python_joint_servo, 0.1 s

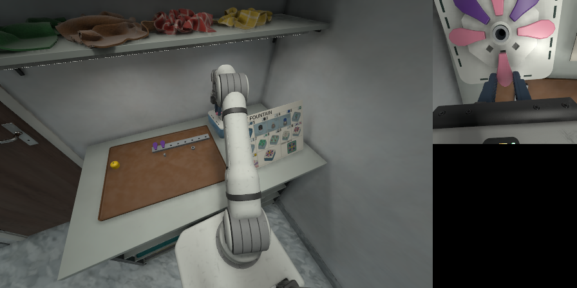R joints 19 50 63 0 67 -111, 710 -218 143, 0 0 -100, -100 -5 0, 27. Torso joints 516. Base. Camera -4 117 707, 61 -28 -74, -41 -91 0
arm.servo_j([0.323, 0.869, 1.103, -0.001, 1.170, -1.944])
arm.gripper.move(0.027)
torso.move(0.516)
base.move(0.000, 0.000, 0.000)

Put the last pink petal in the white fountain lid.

arm.servo_j([0.323, 0.879, 1.110, -0.001, 1.153, -1.943])
arm.gripper.move(0.000)
